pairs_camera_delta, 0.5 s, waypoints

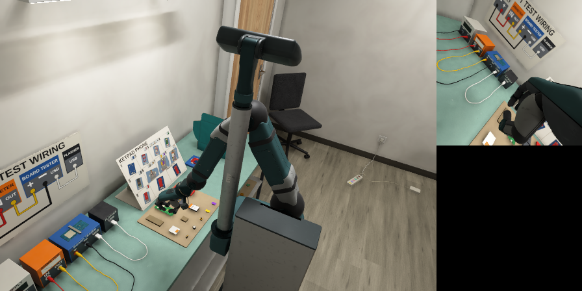R -213 277 1237, -9 82 57, -94 -26 22, 4, tips 18 33 106, 18 60 107, 6 43 74. Base. Camera 1150, 9 -83 -55

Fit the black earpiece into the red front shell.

position x=+81 y=-4 z=+73 rotation rx=-1.0 ry=+10.7 rz=+6.2 thumb thumb_x=+0 thumb_y=+0 thumb_z=+0 index index_x=+0 index_y=+0 index_z=+0 middle middle_x=+0 middle_y=+0 middle_z=+0 | base forward=+0 left=+0 turn_left=+0.0
